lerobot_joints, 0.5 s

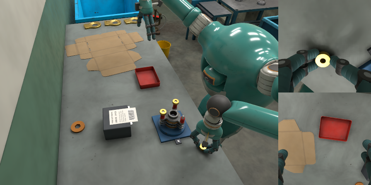R joints 150 87 -84 107 126 -109 -33, 400 -259 271, 0 0 -100, 0 100 0, 126, tips 0 -75 146, 12 74 147, -12 74 147. L joints 114 94 -85 133 -81 79 10, 389 270 19, 1 1 -100, 60 -80 0, 17, tips 0 16 145, 12 -17 146, -12 -18 146. Torso joints 385. Base. Camera 772 549 715, -27 -66 -70, -92 40 -1
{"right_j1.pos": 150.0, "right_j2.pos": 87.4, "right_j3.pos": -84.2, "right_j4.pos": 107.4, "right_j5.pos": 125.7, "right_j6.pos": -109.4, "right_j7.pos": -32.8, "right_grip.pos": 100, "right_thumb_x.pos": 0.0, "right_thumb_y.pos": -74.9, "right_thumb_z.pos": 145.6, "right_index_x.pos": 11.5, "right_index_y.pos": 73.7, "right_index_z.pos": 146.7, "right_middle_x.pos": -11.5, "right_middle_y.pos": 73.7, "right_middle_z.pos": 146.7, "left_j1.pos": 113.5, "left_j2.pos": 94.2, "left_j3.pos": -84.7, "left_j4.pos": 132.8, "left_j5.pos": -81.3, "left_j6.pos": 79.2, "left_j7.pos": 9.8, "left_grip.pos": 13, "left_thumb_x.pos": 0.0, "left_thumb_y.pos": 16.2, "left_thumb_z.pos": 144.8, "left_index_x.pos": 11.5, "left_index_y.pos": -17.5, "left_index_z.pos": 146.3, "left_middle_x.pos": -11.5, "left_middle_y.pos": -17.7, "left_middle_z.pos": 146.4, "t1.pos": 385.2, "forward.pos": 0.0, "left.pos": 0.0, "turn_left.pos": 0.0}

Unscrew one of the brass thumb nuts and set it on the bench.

{"right_j1.pos": 150.0, "right_j2.pos": 87.4, "right_j3.pos": -84.2, "right_j4.pos": 107.4, "right_j5.pos": 125.7, "right_j6.pos": -109.4, "right_j7.pos": -32.8, "right_grip.pos": 100, "right_thumb_x.pos": 0.0, "right_thumb_y.pos": -74.9, "right_thumb_z.pos": 145.6, "right_index_x.pos": 11.5, "right_index_y.pos": 73.6, "right_index_z.pos": 146.8, "right_middle_x.pos": -11.5, "right_middle_y.pos": 73.6, "right_middle_z.pos": 146.8, "left_j1.pos": 113.4, "left_j2.pos": 94.2, "left_j3.pos": -84.7, "left_j4.pos": 132.8, "left_j5.pos": -81.5, "left_j6.pos": 79.2, "left_j7.pos": 10.0, "left_grip.pos": 23, "left_thumb_x.pos": 0.0, "left_thumb_y.pos": 24.1, "left_thumb_z.pos": 145.2, "left_index_x.pos": 11.5, "left_index_y.pos": -24.4, "left_index_z.pos": 146.6, "left_middle_x.pos": -11.5, "left_middle_y.pos": -24.7, "left_middle_z.pos": 146.7, "t1.pos": 385.3, "forward.pos": -0.1, "left.pos": -0.1, "turn_left.pos": 0.0}
